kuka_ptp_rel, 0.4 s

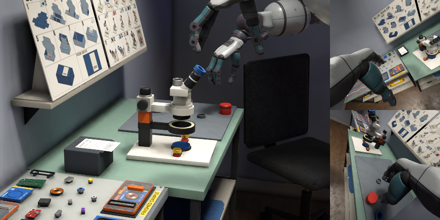R joints 99 79 -77 113 94 -45 -17, 663 -355 144, 6 4 -100, 70 71 7, 50, tips 21 23 153, 33 93 155, 9 94 155. L joints 95 88 -34 123 85 -86 35, 567 445 426, 0 0 -100, -100 0 0, 119, tips 22 14 152, 30 -130 154, 6 -130 154. Torso joints 411. Base. Camera 435 1716 662, 21 -93 -30, -98 -22 1

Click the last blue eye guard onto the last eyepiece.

R: PTP_REL {A1 -2.13, A2 -0.77, A3 -2.98, A4 -10.04, A5 9.48, A6 -1.96, A7 -19.02}
R: GRIP(49.7)
L: PTP_REL {A1 -0.05, A2 0.09, A3 -0.03, A4 0.01, A5 0.03, A6 0.11, A7 -0.03}
